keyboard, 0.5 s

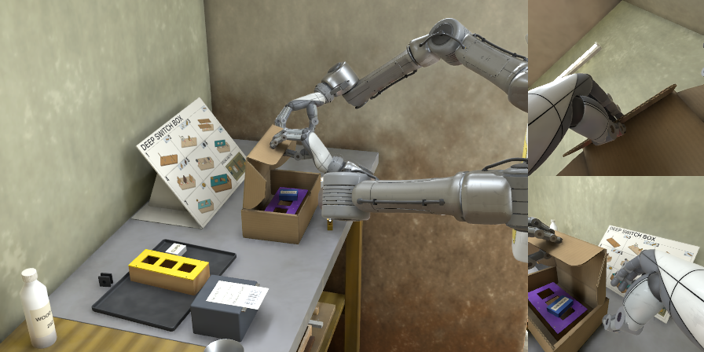R 61 739 1810, -21 84 -50, -97 -26 -3, 51, tips 13 17 134, 25 84 135, 7 85 135, -12 85 131. L 9 693 1639, -94 15 30, 15 99 -4, 5, tips 17 -41 134, 22 -62 137, 6 -62 136, -11 -60 132. Base. Camera 1803, -2 43 90, 100 4 0

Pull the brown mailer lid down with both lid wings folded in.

L> a1 f18 k3 l8 z30 thumb -3 19 0 index 2 -18 -3 middle 1 -18 -2 ring 0 -16 0
